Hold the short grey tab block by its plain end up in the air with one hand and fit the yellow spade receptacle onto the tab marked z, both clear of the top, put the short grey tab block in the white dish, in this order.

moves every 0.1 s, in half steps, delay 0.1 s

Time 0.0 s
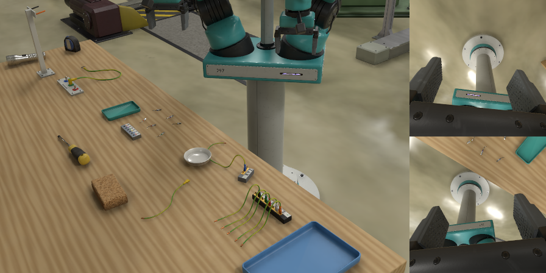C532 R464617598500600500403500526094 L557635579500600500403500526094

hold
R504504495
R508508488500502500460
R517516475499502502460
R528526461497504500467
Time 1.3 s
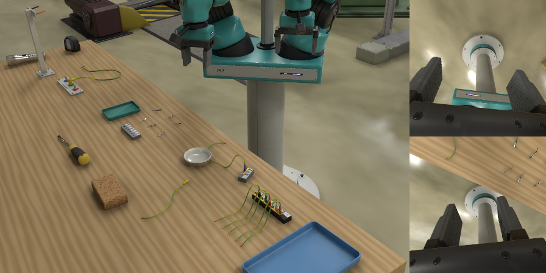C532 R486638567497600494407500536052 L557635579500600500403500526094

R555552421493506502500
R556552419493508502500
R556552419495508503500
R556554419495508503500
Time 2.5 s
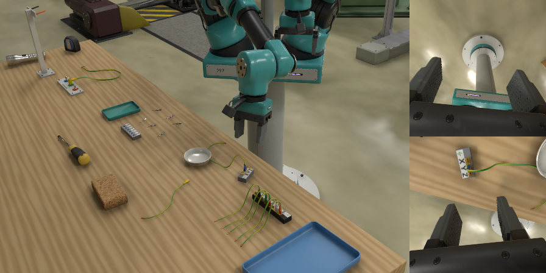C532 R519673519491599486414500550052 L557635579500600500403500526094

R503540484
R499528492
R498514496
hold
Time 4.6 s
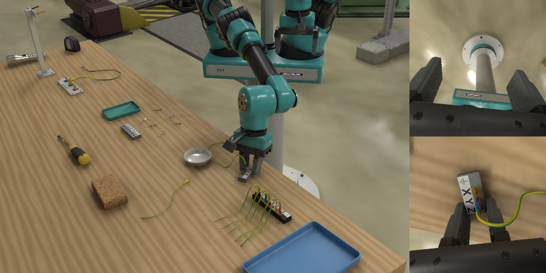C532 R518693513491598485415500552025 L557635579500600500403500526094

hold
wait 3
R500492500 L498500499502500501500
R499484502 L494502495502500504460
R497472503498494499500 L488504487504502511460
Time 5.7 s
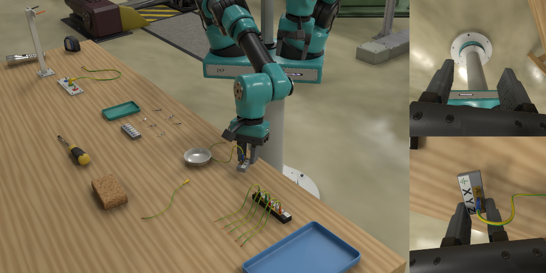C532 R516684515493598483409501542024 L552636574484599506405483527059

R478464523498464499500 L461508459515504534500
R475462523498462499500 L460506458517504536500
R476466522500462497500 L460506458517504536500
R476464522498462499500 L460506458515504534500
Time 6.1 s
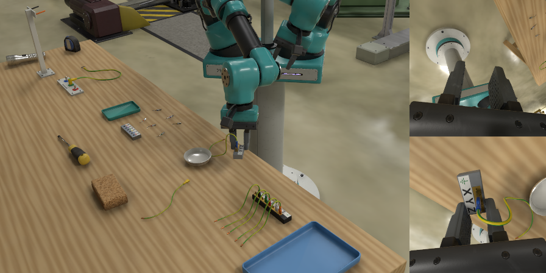C532 R511676519499598482401502516024 L543638565461590519414457526037

R478462523498462499500 L460506458514504536500
R479466521500464497500 L463504460515504534500
R479466521500464497500 L465504462515504534500
R478466523498464499500 L463504460515504534500
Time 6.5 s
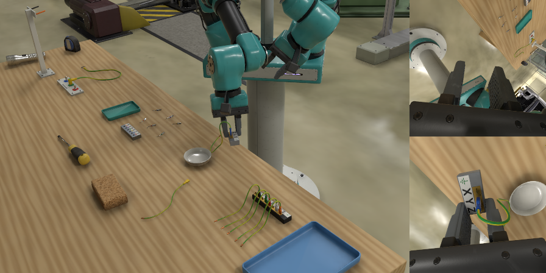C532 R506668524506598481401504488024 L535639556440574530429433523037

R476464524498464499500 L463504457515504534500
R476464524498462499500 L463504457517504536500
R478464523500462497500 L463504457517504536500
R476464522500462497500 L463504457515504534500
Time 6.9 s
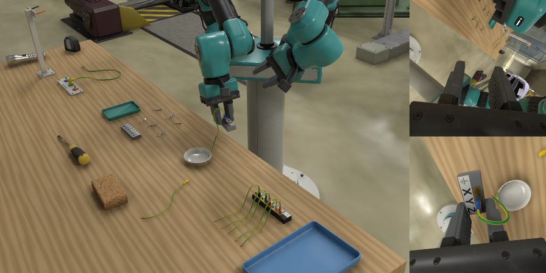C532 R501661529513598482408504460024 L527640546424552540449415516037

R475464523498462499500 L463504457515504534500
R476464524498462499500 L464504459517504536500
R476464524498462499500 L464504459517504536500
R478466523500464497500 L464504469514504530500
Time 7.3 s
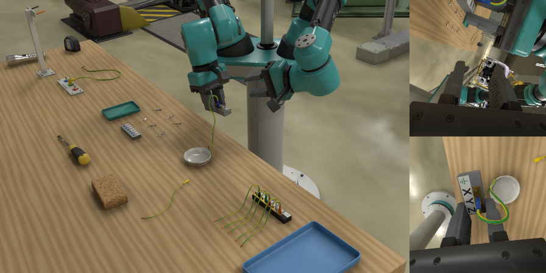C532 R496653534519597485424505436024 L519640537416526547474404507037

R479466521500466497500 L462504483510502522500
R479470521498468499500 L460504497508500515500
R482472518498470499500 L459504507505500510500
R485480514498478499500 L468504509
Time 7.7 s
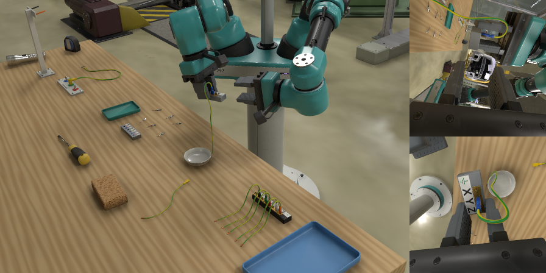C532 R491646539523597489442505418024 L511641534414510550489401500037

R492488509500486500500 L481502510
R497494503500494500500 L492500506
hold
R500500500
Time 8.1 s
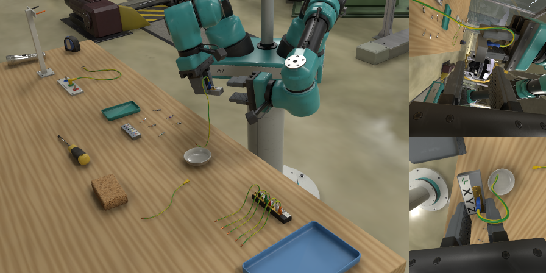C532 R490643541525597491450505413024 L507641536414509550490401500037

hold
hold
hold
hold
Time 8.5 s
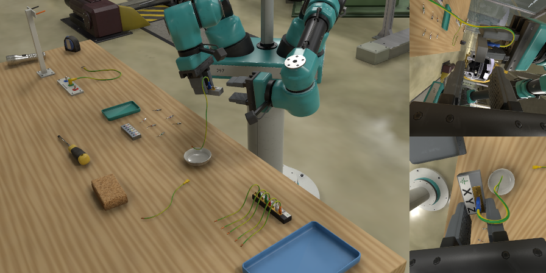C532 R490644541525597491450505414024 L507641536414509550490401500037

hold
hold
hold
hold
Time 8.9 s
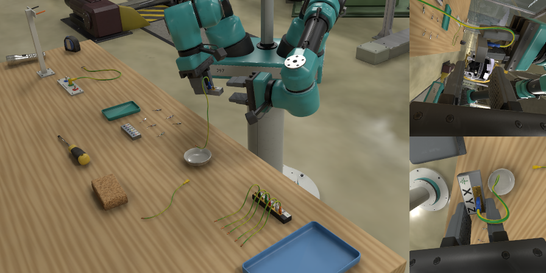C532 R490643541524597491450505414024 L507641536414509550489401500037

hold
hold
hold
hold
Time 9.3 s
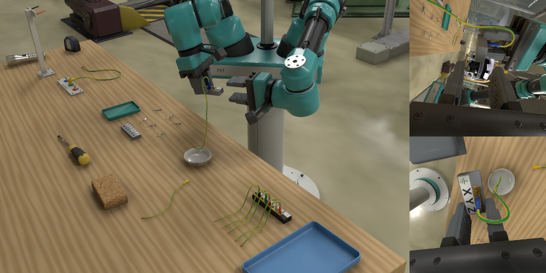C532 R490643541524597491450505414024 L507641536414509550489401500037

hold
hold
hold
hold
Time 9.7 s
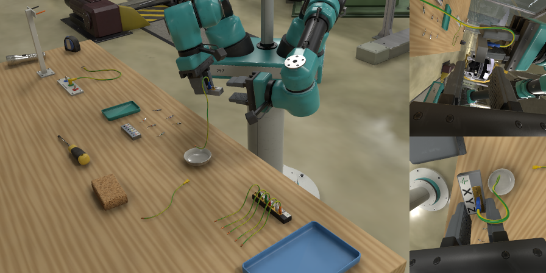C532 R490644541524597491450505414024 L507641536414509550489401500037

hold
hold
hold
hold
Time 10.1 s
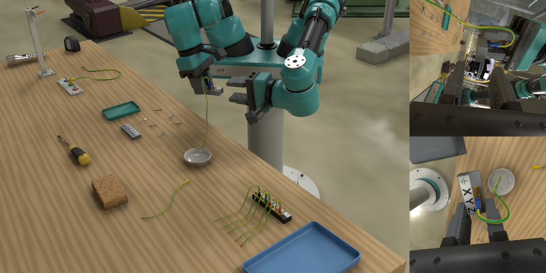C532 R490643541524597491450505414024 L507641536414509550489401500037

hold
hold
hold
hold
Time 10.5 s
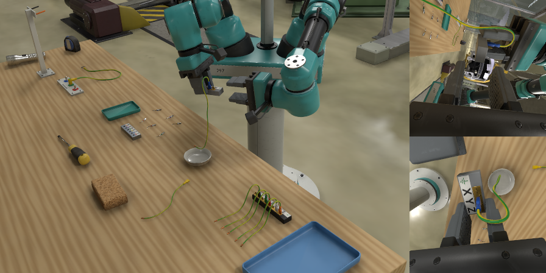C532 R490644541524597491450505414024 L507641536414509550489401500037

hold
hold
hold
hold
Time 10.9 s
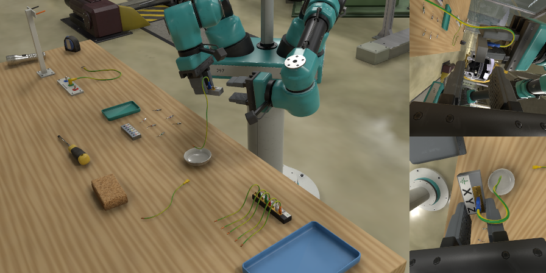C532 R490643541524597491450505414024 L507641536414509550489401500037

hold
hold
L497500500
L490500502502500501500
L482502506
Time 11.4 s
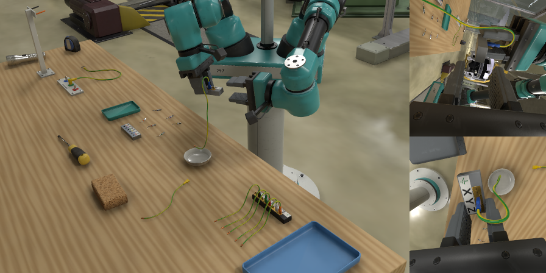C532 R490643541524597491450505414024 L507641536414509550489401500037

L477502509502500501500
L474500512
L477500512
L484502510
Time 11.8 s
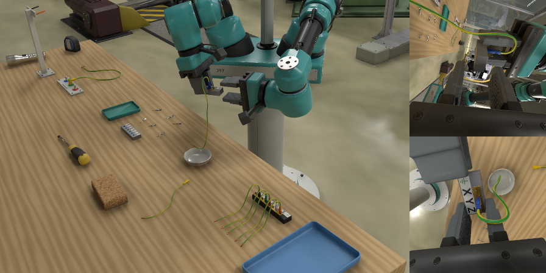C532 R490644541524597491450505414024 L502642538414508550490400499037

L490502505
L495500503
hold
hold
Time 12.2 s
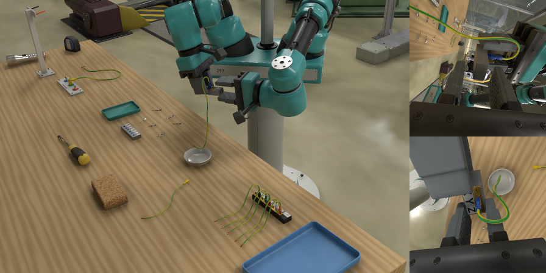C532 R490644541524597491450505414024 L499642539414508550490400499037

hold
L495500503500500500491
L491500508
L489500509
L492500506
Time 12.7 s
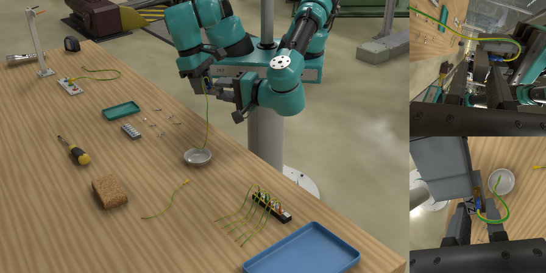C532 R490644541524597491450505414024 L498642540414508550490400499028

hold
hold
L500500500500500500473
hold
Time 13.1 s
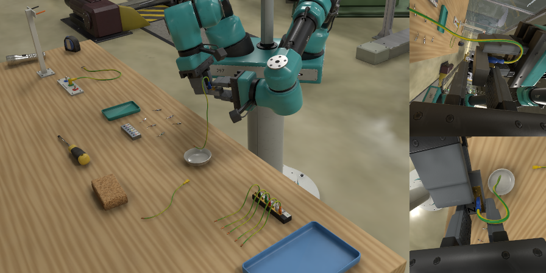C532 R490643541524597491450505414024 L497642541414508550490400499028

hold
hold
hold
hold
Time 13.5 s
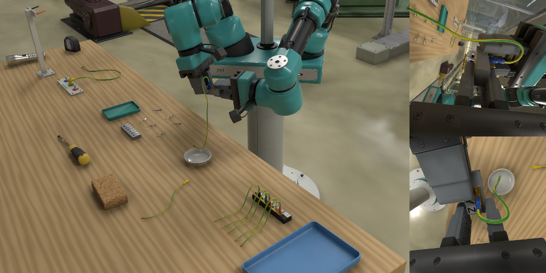C532 R490643541525597491450505414024 L497642541414508550490400499013

hold
hold
R500500500500500500512
hold
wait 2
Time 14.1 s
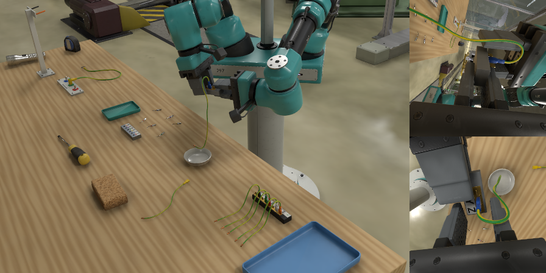C532 R490643541525597491450505414036 L497642541414508550490400499013

R495502503
R488502508
R474502515 L503500500503498500500
R460506519500504500500 L505498497507494501500
R454510516500508500488 L509494492510490503500
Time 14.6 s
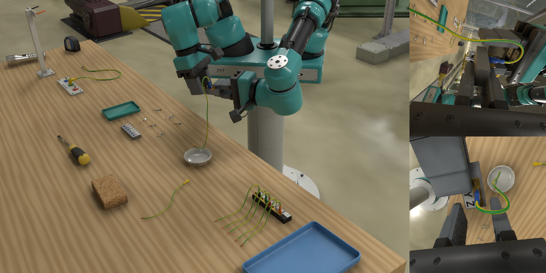C532 R487644542525597491450505414036 L497642541413507549490400498013

R462512507497514500500 L513490490513486503500
R474516493494522500500 L518490489517484502500
R481522479494532500500 L519488484521482503500
R488524468494536500500 L520488483523480504500
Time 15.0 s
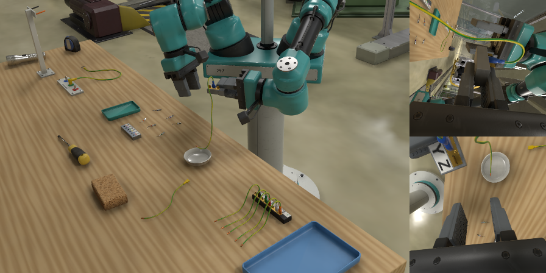C532 R479646544523596487441503419036 L500640539409501541493401487013

R492522464494538500500 L522486484523478504500
R493522465493538499500 L522488484524478502500
R492524467492538501500 L523488483524478502500
R492524467493538502500 L523490483521480503500
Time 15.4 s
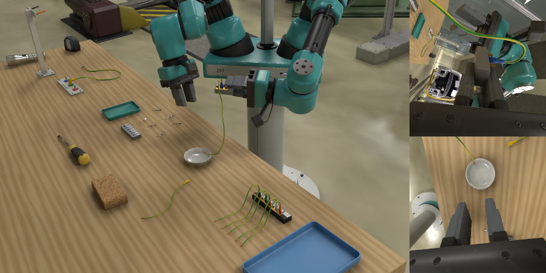C532 R476651536518595477421501439024 L505637535404493526499405469013

R490522465494536500500 L523488483521480503500
R490522465493536499500 L523490483523480504500
R490524465492538501500 L522488484523478504500
R492522467493538502500 L522490484523480504500
